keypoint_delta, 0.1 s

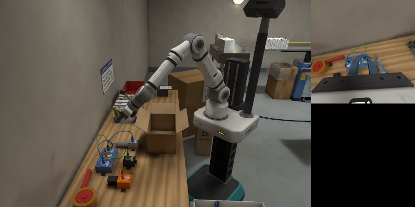R -212 576 1008, -68 72 13, 20 1 98, 25. Base. Camera 841, 0 43 90, 100 1 0

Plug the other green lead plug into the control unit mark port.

R505487499500501501500500501 B500500500
